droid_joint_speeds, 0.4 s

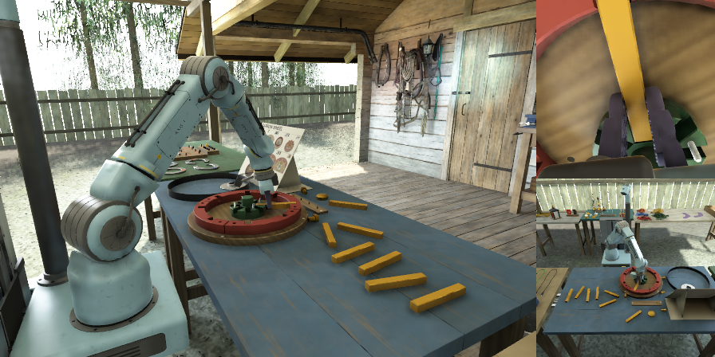R joints -26 41 7 96 -30 47 55, 550 271 53, 13 -6 -99, -38 -93 0, 17. Torso joints 509. Base. Camera 96 -670 413, 42 87 -25, 90 -44 -3

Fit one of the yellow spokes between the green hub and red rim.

[0.00, 0.00, 0.00, 0.00, 0.00, 0.00, 0.00, 0.56, 0.000, 0.000, 0.000, 0.000]
